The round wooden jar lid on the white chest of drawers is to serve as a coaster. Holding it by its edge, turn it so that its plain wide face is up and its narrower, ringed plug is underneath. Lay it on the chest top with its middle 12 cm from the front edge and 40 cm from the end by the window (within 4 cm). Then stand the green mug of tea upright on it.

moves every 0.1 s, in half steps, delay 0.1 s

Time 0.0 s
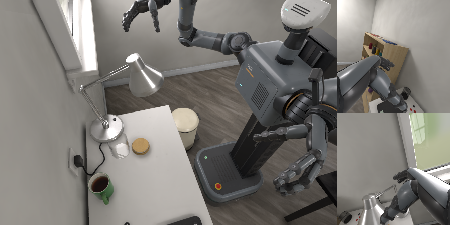C551 R476595426487557419401495513096t517487622i529606624m506607625r482607621e530648503 L554598299416553488497517599096t517513622i529394623m506393625r482393621e664624301

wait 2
Rr501490501
Rr504458495
Rr505437468
Rr504449449
Rr501477455
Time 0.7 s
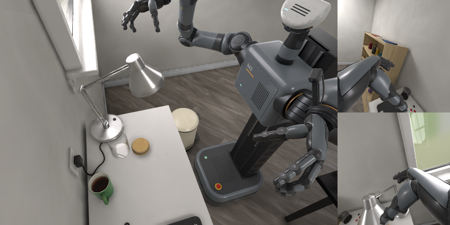C551 R476595426487557419401495513096t517487622i529606624m506607625r487550603e530648503 L554599299416553488497517599096t517513622i529394623m506393625r482393621e664624301

Rr500497477
Rr500500492
hold
hold
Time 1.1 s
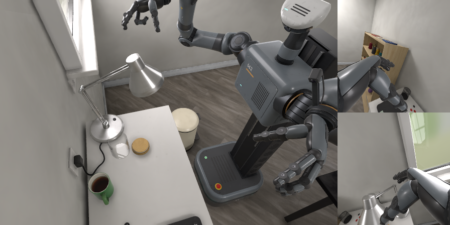C551 R476595426487557419401495513096t517487622i529606624m506607625r487540568e530648503 L554599299416553488497517599096t517513622i529394623m506393625r482393621e664624301

Lr501511502
Lr504542495
Lr505563468
Lr504551450
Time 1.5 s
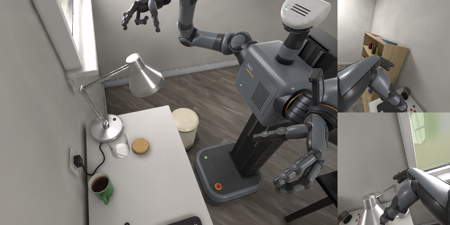C551 R476595426487557419401495513096t517487622i529606624m506607625r487540567e530648503 L554599299416553488497517599096t517513622i529394623m506393625r485423620e664624301

Lr501523457
hold
Lr500501493
Lr500500495
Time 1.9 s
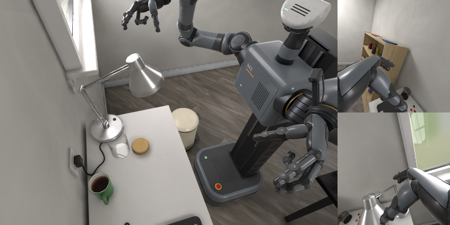C551 R476595426487557419401495513096t517487622i529606624m506607625r487540567e530648503 L554599299416553488497517599096t517513622i529394623m506393625r487460571e664624301

R497512501 L496504505504500499500r500499496
R495528503503504499500 L492512512509500497500
R492546504503506499500 L485518520515500492500
R491562503503506497500 L481522526519500491500
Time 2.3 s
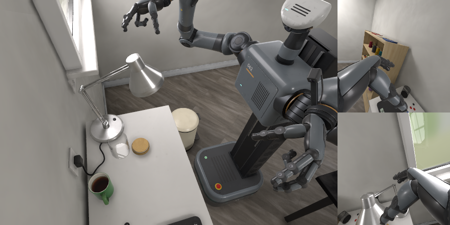C551 R475599427485558420401495515096t517487622i529606624m506607625r487540567e532652504 L553600301417555491497512599096t517513622i529394623m506393625r487460567e661622299

R491576503505508497500 L478528531524500491500
R492586504506510495500 L474534536529500488500
R496594505506510495500 L471538539531500487500
R499602504508510496500 L468540540532500485500
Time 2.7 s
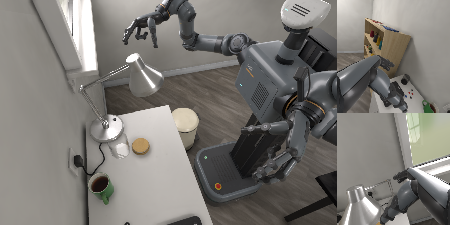C551 R474617428482561423402497521096t517487622i529606623m506607625r487540567e539663507 L548607309422562503497492600096t517513622i529394623m506393625r487460567e653615295

R501602503508512496500 L468540540532500485500
R504602501508512496500 L470540543534500486500
R507600498506512495500 L470540541533500487500
R511602497506512494500 L470540541531500487500
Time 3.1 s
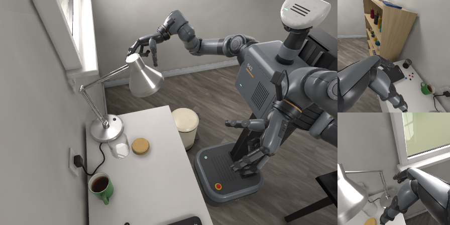C551 R474637428478565428404498528096t517487622i529606623m506607625r487540567e547670510 L542615318428568517495471596096t517513622i529394623m506393625r487460567e645610292

R514602494508512494500 L473536538529500488500
R516600490508514494500 L475534534527500488500
R519598485508514494500e532522504 L478530531525502489500
R521598481510514495500e525520500 L481526526521502492500
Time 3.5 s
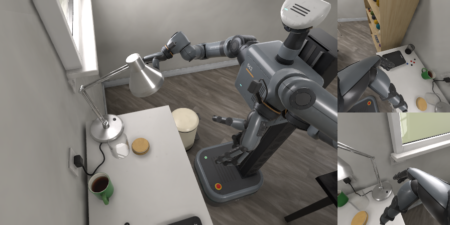C551 R477663427473570434408501538096t517487622i529606623m506607625r487540567e558679511 L535625328436569534490449585096t517513622i529394623m506393625r487460567e634606290

R523596474510516495500e514524488 L485520520518500495500
R524592465508516494500 L489516515514500496500
R523588453511518493500 L493512510509500497500
R521580440511518491500
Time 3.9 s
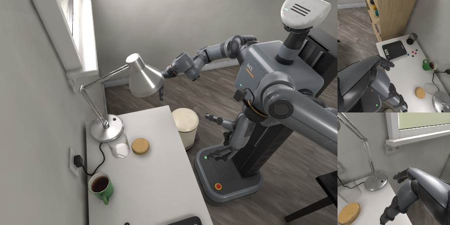C551 R482684421469576443413501549096t517487622i529606623m506607625r487540567e560686506 L532629332439567543488439579096t517513622i529394623m506393625r487460567e631606289

R515562425511520491500
R511542413513520492500
R504520409511516493500e442514391
R496504413508514494500e447500395 L500500500
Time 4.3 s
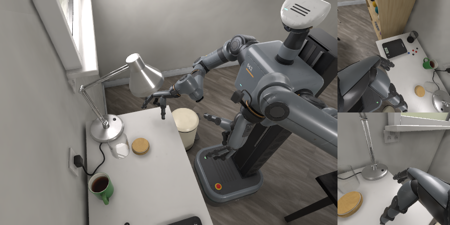C551 R485696404466583455421501562096t517487622i529606623m506607625r487540567e549692485 L532629333439567543488439578096t517513622i529394623m506393625r487460567e631606289

R491492424508512494500
R491486436506508495500
R491484449503506497500
R491486462503504497500
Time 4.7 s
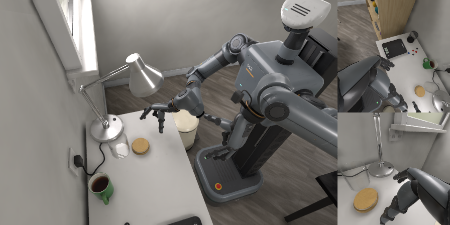C551 R483695388465586462427500568096t517487622i529606623m506607625r487540567e541690466 L532629333439567543488439578096t517513622i529394623m506393625r487460567e631605289

R493490475503502499500
hold
hold
hold
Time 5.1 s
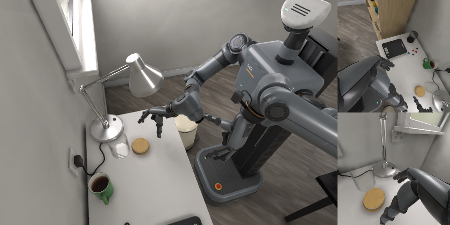C551 R482693384465587464428500570096t517487622i529606623m506607625r487540567e539689462 L532629333439567543488439578096t517513622i529394623m506393625r487460567e631605289

hold
R491508489
R483516476
R477524467501500503500
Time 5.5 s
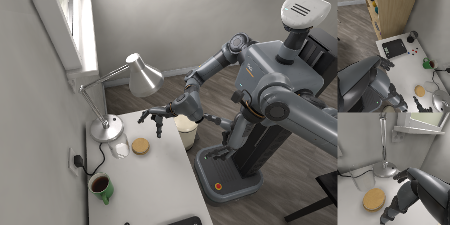C551 R480694382465587464428500570096t517487622i529606623m506607625r487540567e539688460 L532629333439566543488439578096t517513622i529394623m506393625r487460567e631605289

R474532464503500503500e489488475
R474536464503500503500
R477540467
R483538476501500503500
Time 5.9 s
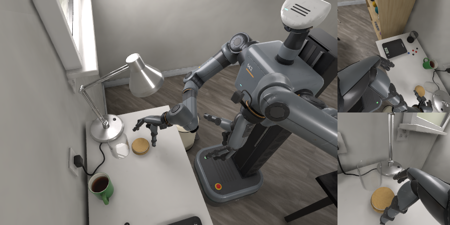C551 R474702374464587467428497570096t517487622i529606623m506607625r487540567e537686454 L532629333439567543488439578096t517513622i529394623m506393625r487460567e631606289

R486536485t500503501i500498501m500497500
R492530491t500508502i499492501m500492500
R495522494t500512502i499489501m500488500
R499512497t500510501i499489500m500488500
